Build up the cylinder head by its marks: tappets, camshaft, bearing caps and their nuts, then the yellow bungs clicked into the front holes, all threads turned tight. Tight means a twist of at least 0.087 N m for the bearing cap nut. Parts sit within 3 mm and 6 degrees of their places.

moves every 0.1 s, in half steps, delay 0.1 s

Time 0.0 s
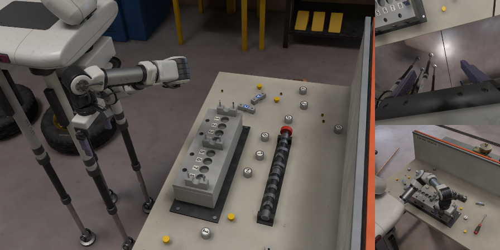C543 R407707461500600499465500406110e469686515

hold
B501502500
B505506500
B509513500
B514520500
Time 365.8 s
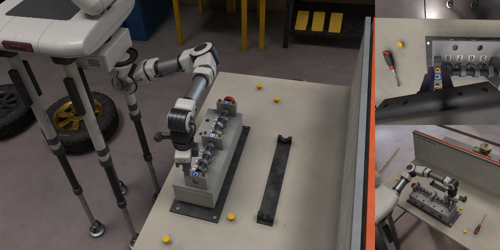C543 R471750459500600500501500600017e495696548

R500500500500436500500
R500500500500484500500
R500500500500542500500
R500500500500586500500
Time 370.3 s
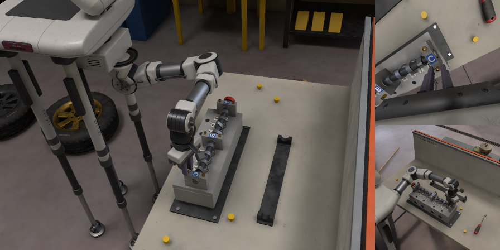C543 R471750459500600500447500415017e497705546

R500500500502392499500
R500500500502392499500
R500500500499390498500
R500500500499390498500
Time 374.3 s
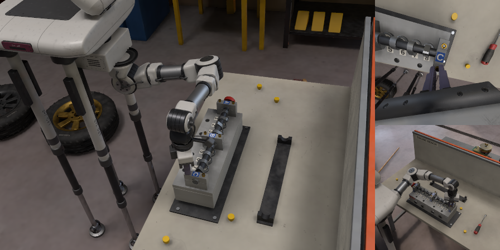C543 R471750459500600500502500400009e498709545

R503502501500610500500
R503502501500610500500e502508499
R502502499498608501500e498486504
R502502499498608501500
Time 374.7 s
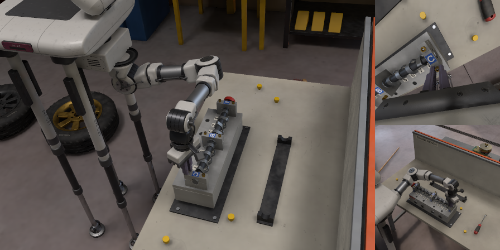C543 R471750459500600500429500430009e498709545

R502502499500608500500
R502502499500602500510
R502502499500564500508
R502502499500524500500
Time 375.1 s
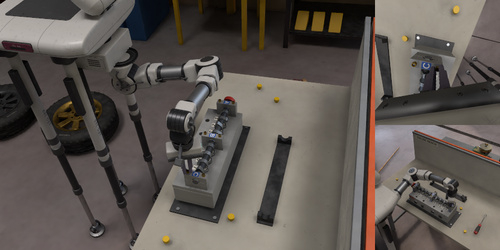C543 R471750459500600500400500500009e498710545

hold
hold
hold
hold
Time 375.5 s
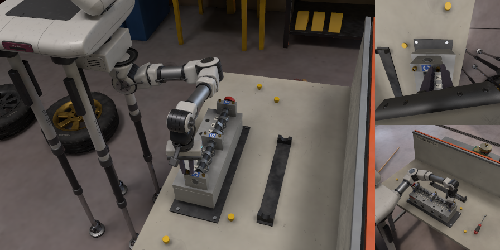C543 R471751459500600500401500511017e498710545

hold
R500498500500456500500
R500498500500410500500
R500500500500392500500
R500500500500392500500
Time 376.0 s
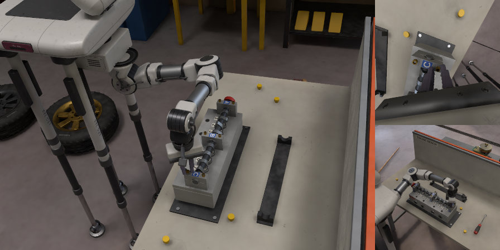C543 R471750459500600500405500469017e498708545

R500500500502392499500
R500500500502390499500
R500500500500390500500
R500500500500392500500
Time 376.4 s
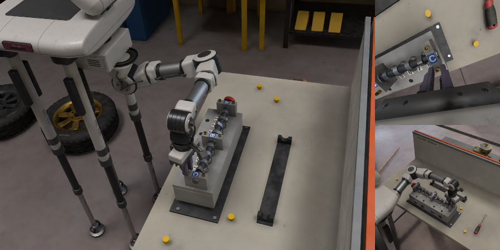C543 R471750459500600501456501410017e497704546

R500500500500392500500
R500500500499390498500
R500500500499390498500
R500500500500392500500e498492501
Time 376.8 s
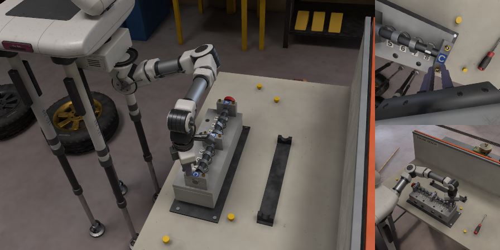C543 R471751459500600500534500406017e495698547

R500500500500392500500
R500500500500392500500e497494499
R500498500500390500500e502508499
R500500500500390500500
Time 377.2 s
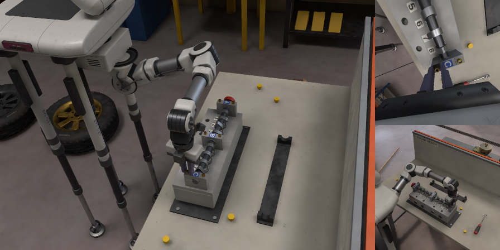C543 R471751459500600500591500459017e494696547

R500500500502392499500e501502497
R500500500502392499500e502504499
R500500500500390500500
R500500500500390500500e501502502
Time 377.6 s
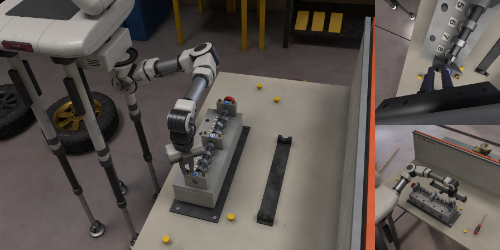C543 R471751459500600500593500538017e495697547

R498500501500392500500e502506499
R500502500502392499500e500500500
R500500500502390499500e502504499
R500498500499390498500
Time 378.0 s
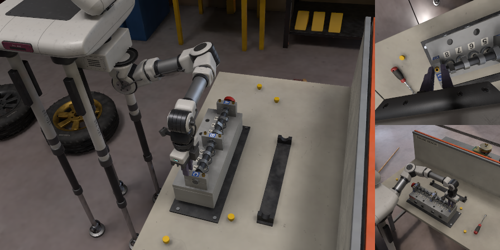C543 R471751459500600500537500593017e495696547

R500500500499392498500e500500500
R500500500502398499483e502508499
R500502500501436502500
R500500500500484500500
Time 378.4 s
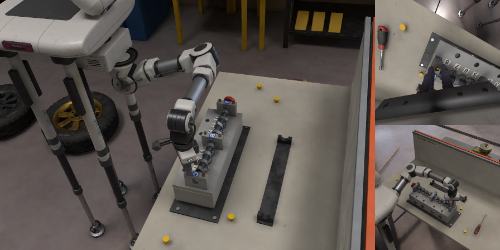C543 R471751459500600500463500593017e495697547

R500498500500542500500
R500500500500586500500
R500500500500604500500
R500500500500608500500
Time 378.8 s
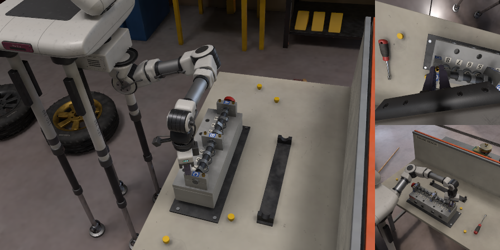C543 R471751459500600500491500600009e495699547

R500500500500610500500
R500500500499610503500e508532494
R500500500499608503500
R500500500500608500500
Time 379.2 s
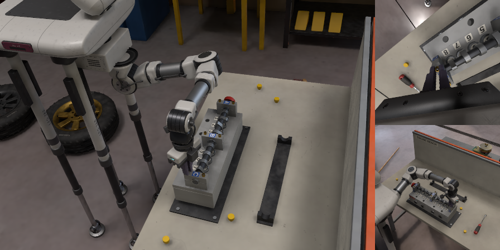C543 R471751459500600500573500569009e497705546

R501500502500608500500
R501500502498608501500e501498504
R501500502498610501500
R501500502500610500500
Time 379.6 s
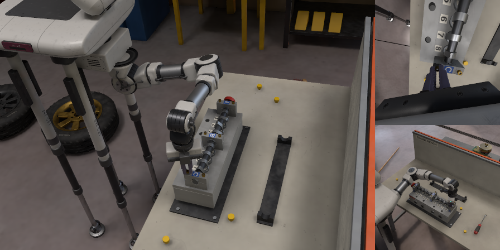C543 R471751459500600500600500506009e497707545

R501500502500608500500
R501500502500608500500e497488499
R503502501500608500500
R503502501500608500500
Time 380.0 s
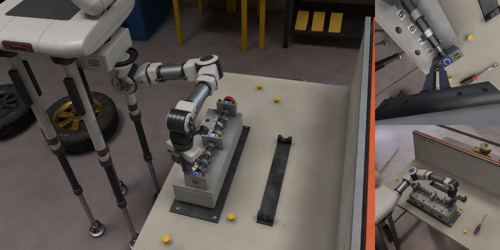C543 R471751459500600500573500432009e498708545

R503502501500610500500e501506497
R503502501500610500500e498484504
R503502501500608500500
R503502501500608500500
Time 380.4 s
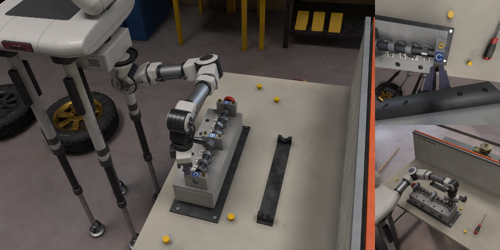C543 R471751459500600500492500400009e498708545

R503502501500608500500e501508497
R503502501500608500500e498488504
R502502499500610500500
R502502499500610500500
